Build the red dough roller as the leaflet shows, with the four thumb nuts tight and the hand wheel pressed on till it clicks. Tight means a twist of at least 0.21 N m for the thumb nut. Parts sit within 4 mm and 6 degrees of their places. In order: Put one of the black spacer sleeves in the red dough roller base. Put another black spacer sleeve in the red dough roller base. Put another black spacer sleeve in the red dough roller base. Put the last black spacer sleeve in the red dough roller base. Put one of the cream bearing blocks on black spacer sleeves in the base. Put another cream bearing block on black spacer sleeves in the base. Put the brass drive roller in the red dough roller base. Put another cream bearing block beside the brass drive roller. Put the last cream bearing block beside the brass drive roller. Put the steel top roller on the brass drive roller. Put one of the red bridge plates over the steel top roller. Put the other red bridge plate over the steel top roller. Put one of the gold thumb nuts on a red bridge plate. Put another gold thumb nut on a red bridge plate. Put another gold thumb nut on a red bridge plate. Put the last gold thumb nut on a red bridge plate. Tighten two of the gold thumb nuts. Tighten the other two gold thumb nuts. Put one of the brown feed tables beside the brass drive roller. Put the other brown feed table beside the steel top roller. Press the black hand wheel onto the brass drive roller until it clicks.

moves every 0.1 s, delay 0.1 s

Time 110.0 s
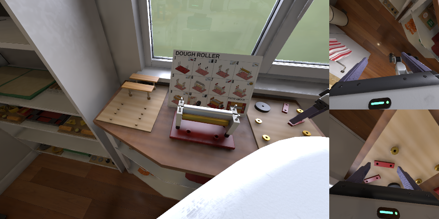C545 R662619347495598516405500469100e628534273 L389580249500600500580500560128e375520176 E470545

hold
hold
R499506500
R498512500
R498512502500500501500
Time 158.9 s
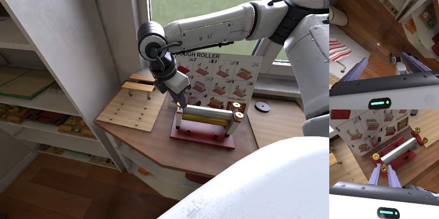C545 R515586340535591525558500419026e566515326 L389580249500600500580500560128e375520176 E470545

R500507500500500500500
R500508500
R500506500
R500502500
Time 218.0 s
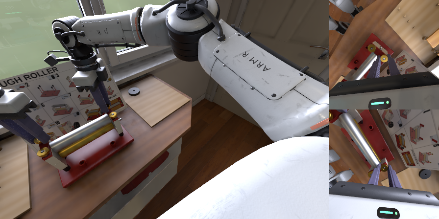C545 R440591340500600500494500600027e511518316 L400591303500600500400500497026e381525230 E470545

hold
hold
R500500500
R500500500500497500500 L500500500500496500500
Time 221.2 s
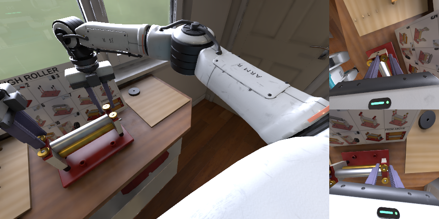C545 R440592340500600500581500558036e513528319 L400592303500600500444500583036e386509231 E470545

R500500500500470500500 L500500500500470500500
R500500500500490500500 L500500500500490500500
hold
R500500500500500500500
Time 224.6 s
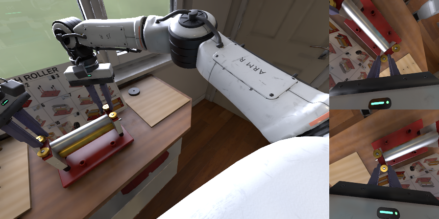C545 R440592340500600500400500503027e512521317 L400592303500600500494500400026e381522230 E470545

R500500500500553500500 L500500500500553500500
R500500500500553500500 L500500500500553500500e499503499
R500500500500553500500 L500500500500553500500
R500500500500553500500 L500500500500553500500
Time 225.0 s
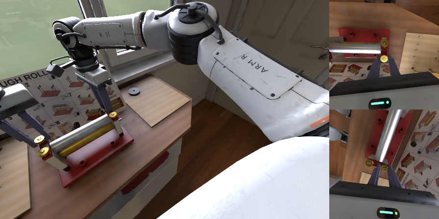C545 R440592340500600500426500567027e512520317 L400592303500600500431500428026e381523230 E470545

R500500500500553500500 L500500500500553500500e500503502
R500500500500550500500 L500500500500549500500
R500500500500531500500 L500500500500531500500
hold
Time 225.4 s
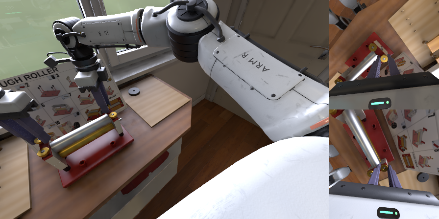C545 R440592340500600500494500600027e511518316 L400592303500600500400500496026e381525230 E470545

hold
R500500500500500500500
R500500500500500500510 L500500500500500500510
R500500500500500500509
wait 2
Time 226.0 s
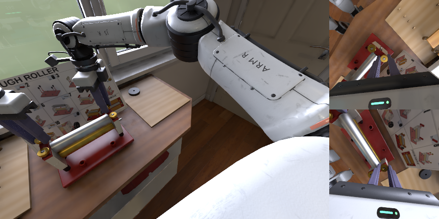C545 R440592340500600500495500600035e511518316 L400592303500600500400500497026e381525230 E470545

hold
hold
R500500500500497500500 L500500500500496500500
R500500500500478500500 L500500500500478500500
R500500500500457500500 L500500500500458500500e501495500
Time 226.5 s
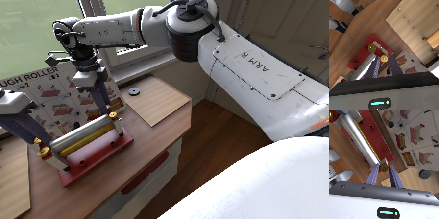C545 R440592340500600500493500600037e511518316 L400592303500600500400500495036e381525230 E470545

R500500500500449500500 L500500500500449500500
R500500500501447500500 L500500500500447500500
R500500500501447500500 L500500500500447500500e501495499
R500500500500447500500 L500500500500447500500
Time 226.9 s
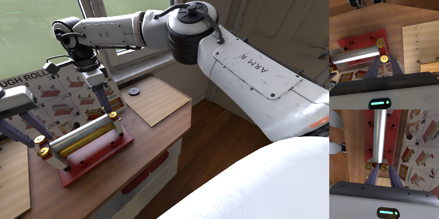C545 R440592340500600500422500563036e512520317 L400592303500600500435500424036e381523230 E470545

R500500500500447500500 L500499500500447500500e502493501
R500500500500447500500 L500500500500447500500
R500500500500447500500 L500500500500447500500
R500500500500447500500 L500501500500447500500e502496502
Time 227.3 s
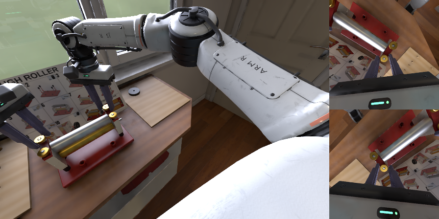C545 R440592340500600500401500487036e512522318 L400592303500600500510500401036e381521230 E470545

R500500501500447500500 L500500500500447500500
R500500500500447500500 L500499500500447500500e502494500
R500500500500447500500 L500500499500447500500
R500500500500447500500 L500500500500447500500e502494501
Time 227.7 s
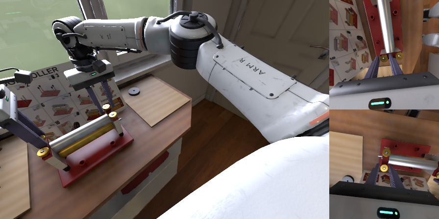C545 R440591340500600500441500419036e512524318 L399591303500600500579500439036e382519230 E470545

R500500500500447500500 L500500500500447500500
R500500500500447500500 L500500500500447500500e502495501
R500501500500447500500 L500500500500447499500
R500500500500447500500 L500500500500447500500e503493500
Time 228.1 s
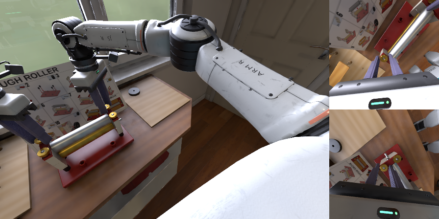C545 R440592340500600500518500402036e512525318 L400592303500600500599500515036e383517230 E470545

R500500500500447500500 L500500500500447500500
R500500500500448500500 L500499500500447500500e503492500
R500500500500448500500 L500500500500447500500
R500500500500447500500 L500500500500447500500
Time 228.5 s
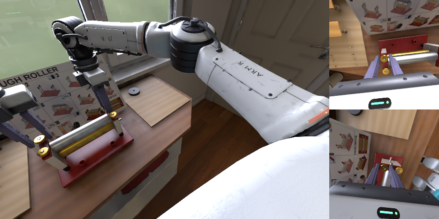C545 R440592340500600500583500444036e512526319 L400591303500600500557500582036e384513230 E470545

R500500500500447500500 L501500500500447500500e503493500
R500500500500447500500 L500500500500447500500
R500500500500447500500 L500500500500448500500e505490501
R500501500500447500500 L500500500500447500500
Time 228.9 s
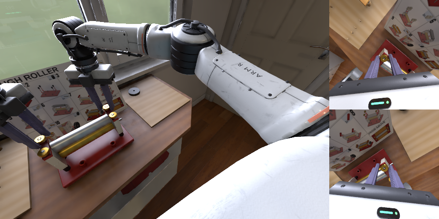C545 R440592340500600500598500521036e513527319 L400592303500600499481501598036e386510231 E470545

R500500500500447500500 L500499500501447500500
R500500500501451500500 L500500500501451500500e504492500
R500500500501469500500 L500500500500470500500
R500500500 L500500500500489500500
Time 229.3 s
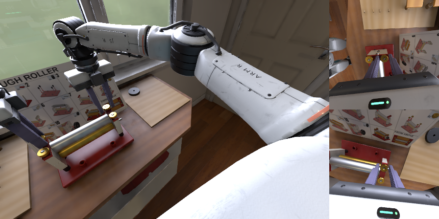C545 R440592340500600500558500582036e513528319 L400592303500600500420500560036e388507231 E470545

hold
hold
R500500500500500500464 L500500500500501500464
R500500500
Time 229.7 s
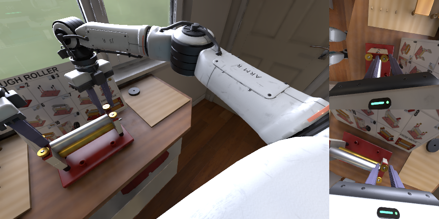C545 R440592340500600500554500584036e513528319 L400592303500600500417500556036e388507231 E470545

hold
hold
hold
hold
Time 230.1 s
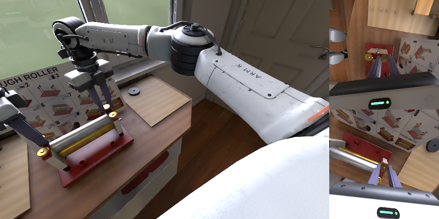C545 R440592340500600500554500584027e513528319 L400592303500600500417500556026e388507231 E470545

R500500499500504500500 L500500500500504500500
R500500499500522500500 L500500500500522500500
R500500499500542500500e499495499 L500500500500542500500
R500500499500551500500 L500500500500551500500
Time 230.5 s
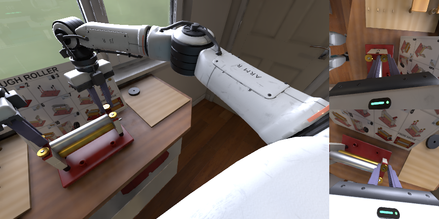C545 R440592340500600500566500575027e513528319 L400592303500600500426500568026e387508230 E470545

R500500499500553500500 L500500500500553500500e497506500
R500500499500553500500 L500500500500553500500
R500500499499553500500 L500500500500553500500
R500500499499553500500 L500500500500553500500e497507500
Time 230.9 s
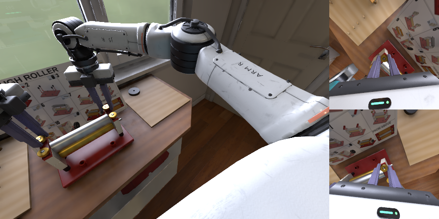C545 R440592340500600501600500506027e512526319 L400592303500600500497500600026e385511230 E470545

R499500499500553500500 L500500500500553500500
R499500499500553500500 L500500500500553500500
R499500499500553501500 L500500500500553500500e498506500
R499500499500553501500 L500500500500553500500
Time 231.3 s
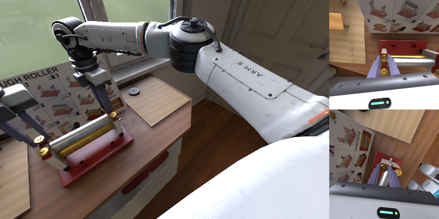C545 R440592340500600500573500432027e512526318 L400592303500600500570500572026e384515230 E470545

R499500499500553501500 L500500500500553500500e498505500
R499500499500553501500 L500500500500553500500
R499500500500553501500 L500500500500553500500
R499500500500553500500 L500500500500553500500e499504500
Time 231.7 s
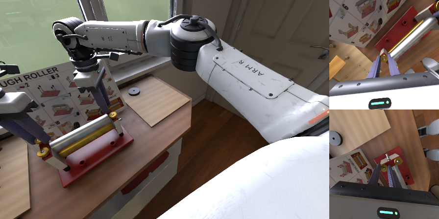C545 R440592340500600500491500400027e512524318 L400592303500600500599500489026e382518230 E470545

R499500500500553500500 L500500500500553500500
R499500500500553500500 L500500500500553500500
R499500500500553500500e500493498 L500500500500553500500e499504500
R499500500500553500500 L500500500500553500500
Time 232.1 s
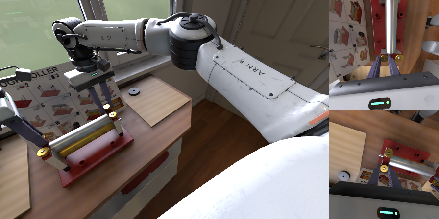C545 R440592340500600500422500437027e512523318 L400592303500600500561500421026e382520230 E470545

R499500500500553500500 L500500500500553500500
R499500500500553500500 L500500500500553500500e499503499
R499500500500553500500 L500500500500553500500
R500500500500553500500 L500500500500553500500
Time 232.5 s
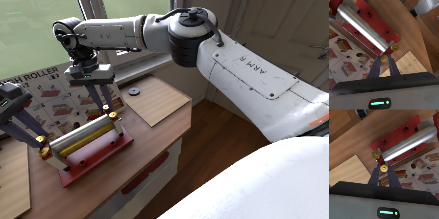C545 R440592340500600500400500503027e512521317 L400592303500600500495500400026e381522230 E470545

R500500500500553500500 L500500500500553500500e500503502
R500500500500554500500 L500500500500553500500
R500500500500553500500 L500500500500553500500
R500500500500553500500 L500500500500553500500e500503502
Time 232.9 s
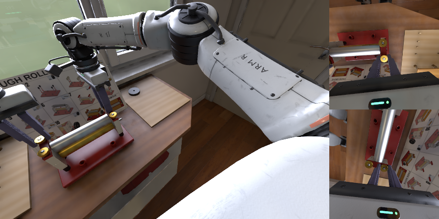C545 R440592340500600500433500575027e512520317 L400592303500600500424500435026e381524230 E470545

R500500500500549500500 L500500500500550500500
R500500500500531500500 L500500500500531500500
L500500500500511500500
hold
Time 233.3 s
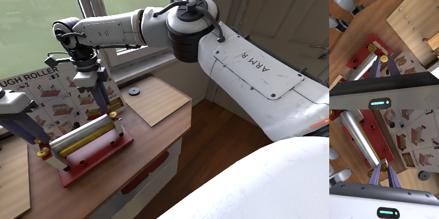C545 R440592340500600500494500600027e512518316 L400592303500600500400500497026e381525230 E470545

R500500500500500500500
R500500500500500500510 L500500500500499500510
R500500500500500500509
L500500500500500500500
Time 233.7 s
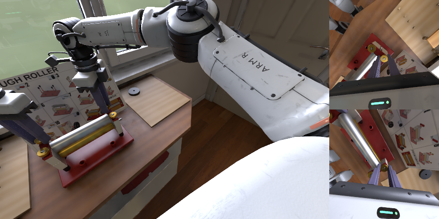C545 R440592340500600500495500600027e511518316 L400592303500600500400500497026e381525230 E470545

hold
R500500500500496500500 L500500500500496500500
R500500500500478500500 L500500500500478500500e501495500
R500500500500458500500 L500500500500458500500
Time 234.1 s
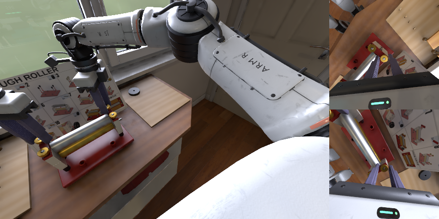C545 R440592340500600500488500599037e511518316 L400592303500600500400500490036e381525230 E470545

R500500500500449500500 L500500500500449500500
R500500500500447500500 L500500500500447500500e501496500
R500500501501447500500 L500500500500447500500
R500500500501447500500 L500500500500447500500
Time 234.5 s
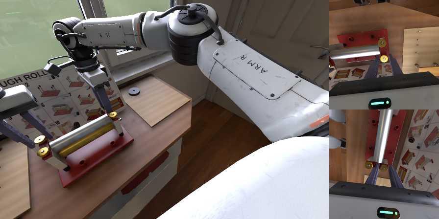C545 R440592340500600500416500555036e512521317 L400592303500600500443500418036e381523230 E470545

R500500500500447500500 L500500500500447500500e501495500
R500500500500447500500 L500500500500447500500
R500500500500447500500 L500500500500447500500
R500500500500447500500 L500500500500447500500e502494500
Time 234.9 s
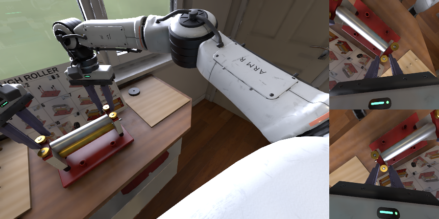C545 R440592340500600500403500477036e512523318 L400592303500600500520500402036e381522230 E470545

R500500500500447500500 L500500500500447500500
R501500500500447500500 L500499500500447500500
R500500500500447500500 L500500499500447500500e502494501
R500500500500447500500 L500500499500447500500
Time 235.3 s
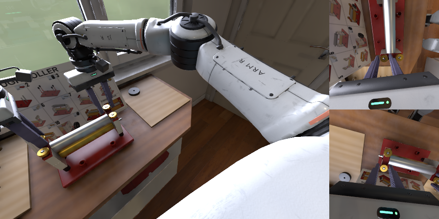C545 R440592340500600500441500419036e512524318 L400592303500600500579500439036e382520230 E470545

R500500500500447500500 L501500500500447500500
R500500500500447500500 L500500500500447500500e503492501
R500500501500447500500 L500500500500447500500
R500500500500447500500 L500500500500447500500
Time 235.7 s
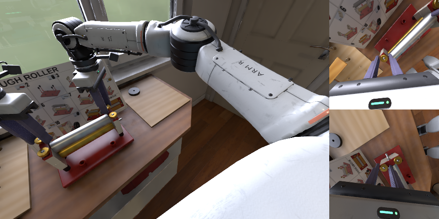C545 R440592340500600500527500404036e512525319 L400592303499600500597501525036e383516230 E470545

R500500500500447500500 L500500500500447499500e502494500
R500500500500447500500 L500500500500447499500
R500500500500448500500 L500500500500447500500
R500500500500447500500 L500500501500447500500e504492501
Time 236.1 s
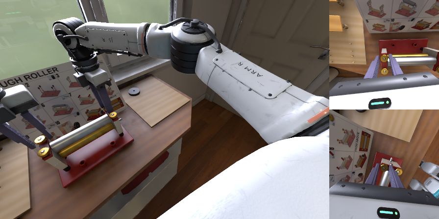C545 R440592340500600500588500453036e513527319 L400592303500600500549500587036e384514230 E470545

R500500500500447500500 L500500500500447500500
R500500500500447500500 L500499500500447500500
R500500499500447500500 L500500500500447500500e504492500
R500500500500447500500e499497499 L500500500500447500500
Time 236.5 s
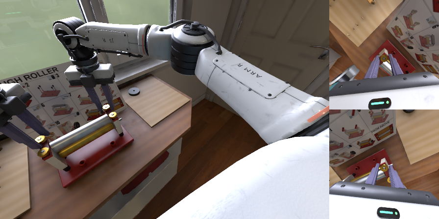C545 R440592340500600500595501531036e513528319 L400592303500600500471500596036e386510231 E470545

R500500500501447500500 L500500500500448500500
R500500500501451500500 L500500500500451500500
R500500500500470500500 L500500500500469500500
R500500500500489500500
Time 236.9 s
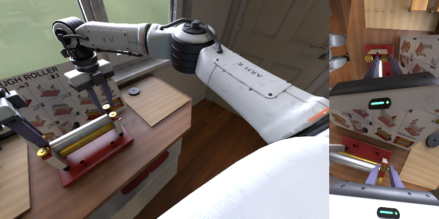C545 R440592340499600500558500582036e513527319 L400592303500600500420500559036e387508231 E470545

hold
hold
R500500500500501499464 L500500500500500500464
hold
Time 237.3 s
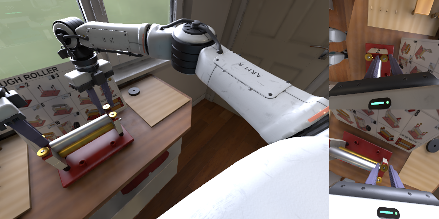C545 R440592340500600500554500584036e513527319 L400592303500600500418500557036e387508231 E470545

R500500500500500500500
R500500500
hold
hold
R500500500500504500500 L500500500500504500500
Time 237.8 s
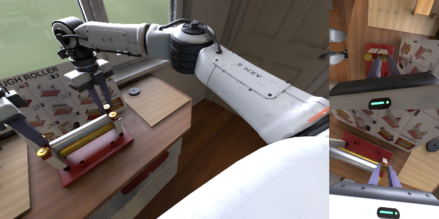C545 R440592340500600500554500584027e512527319 L400592303500600500417500556026e387508231 E470545

R500500500500522500500 L500500500500522500500e499501500
R500500500500540500500 L500500500500540500500
R500500500500549501500 L500500500500549500500
R500500500500551501500 L500500500500551500500e497506499
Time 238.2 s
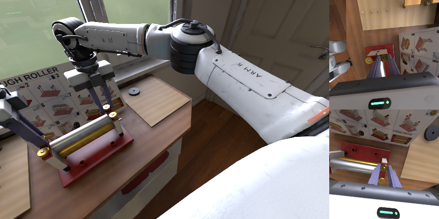C545 R440592340500600500583500555027e513527319 L400592303500600500447500585026e386510231 E470545

R500500500499551500500 L500500500500551500500
R500500499499551501500 L500500500500550500500
R499500500500551501500 L500500500500550500500e497506499
R499500500500550500500 L500500500500551500500
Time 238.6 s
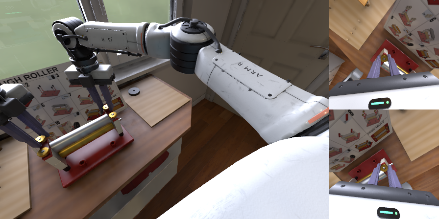C545 R440592340500600500600500490027e513526319 L400592303500600500512500599026e385512230 E470545

R499500500500550500500 L500500500500551500500
R500500500500551501500 L500500500500551500500e498504499
R500500500500551501500 L500500500500551500500
R499500500500551500500 L500500500500551500500
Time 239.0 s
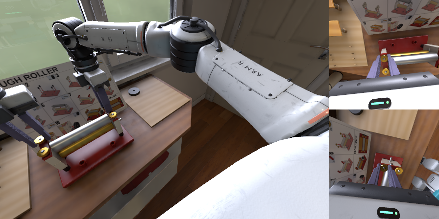C545 R440592340500600500557500418027e513525319 L400592303500600500584500555026e383516230 E470545

R499500500500551500500 L500500500500551500500e498506500
R499500500500551500500 L500500500500551500500
R499500500500551500500 L500500500500551500500
R499500500500551501500 L500500500500551500500e499504501
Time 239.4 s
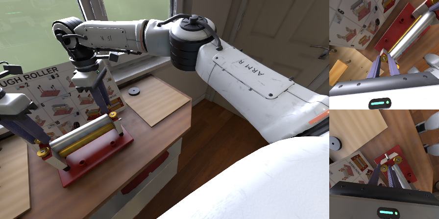C545 R440592340500600500492500400027e512524318 L400592303500600500599500490026e383518230 E470545

R499500500500551501500 L500500500499550500500
R499500500500550500500 L500500500499550500500
R499500500500550500500 L500500500500551500500e499504501
R499500500500551500500 L500500500500551499500
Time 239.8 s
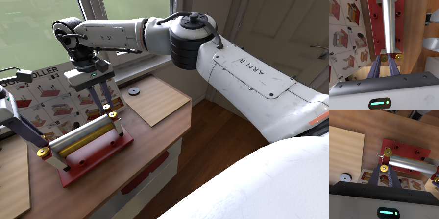C545 R440592340500600500419500441027e512523318 L399592303499600500557500418026e382520230 E470545

R499500500500551500500 L500500500500551499500
R499500500500551500500 L500500500500551499500e499503500
R500500500500551500500 L500500500500551500500
R500500500500551500500 L500500500500551500500
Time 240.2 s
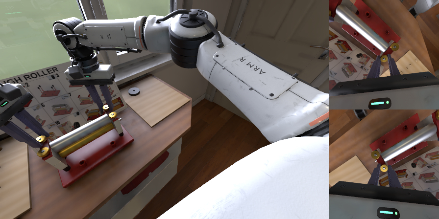C545 R440592340500600500401500515027e512522318 L400592303500600500483500402026e381523230 E470545

R500500500500551500500 L500500500500551500500e500503502
R499500500500548500500e498493496 L500500500500547500500
R500500500500530500500 L500500500500530500500
R500500500500511500500
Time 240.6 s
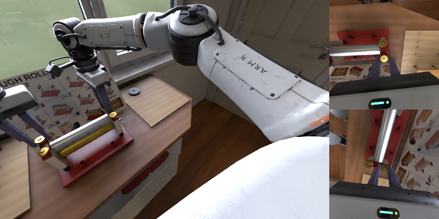C545 R440592340500600500430500572027e512520317 L400592303500600500427500432026e381523230 E470545

hold
L500500500500502500500
hold
R500500500500502500500
R500500500500510500500
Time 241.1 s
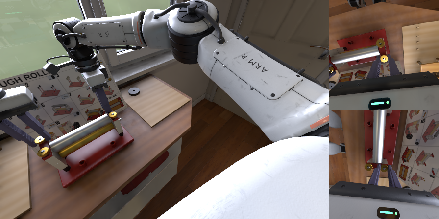C545 R440592340500600500438500578026e512519317 L400592303500600500421500439026e381524230 E470545

R500500500500518500500
R500500500500515500500
hold
hold
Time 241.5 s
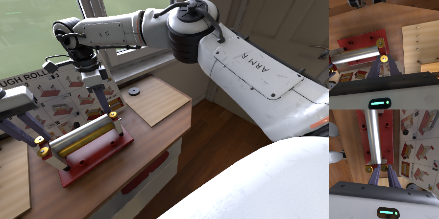C545 R440592340500600500452500588026e512519317 L400592303500600500421500439026e381524230 E470545

R500500500500512500500
R500500500500521500500
R500500500500516500500
hold
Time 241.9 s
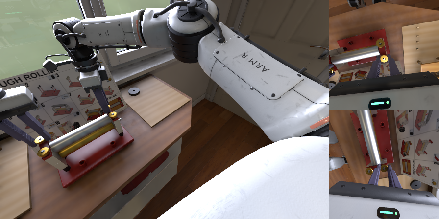C545 R440592340500600500466500594026e512519316 L400592303500600500421500439026e381524230 E470545

hold
R500500500500502500514 L500500500500501500540
L500500500500501500540
L500500500500501500540
L500500500500501500540
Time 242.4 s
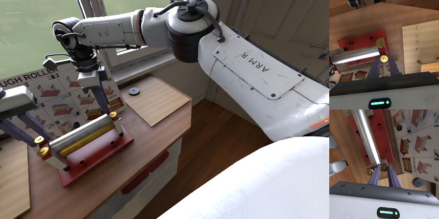C545 R440592340500600500470500595026e512518316 L400592303500600500421500439026e381524230 E470545

L500500500500500500540
L500500500500500500523
hold
hold
